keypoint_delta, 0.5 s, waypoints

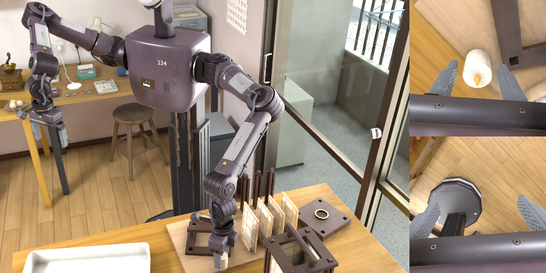R -552 803 1262, 0 100 0, -90 0 43, 110. L 48 1029 921, 0 100 0, 41 0 91, 56. Base. Camera 1879, 0 53 85, 100 1 0

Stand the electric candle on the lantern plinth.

R500500501500499499500500499 L500508501491500479509500519 B500500500
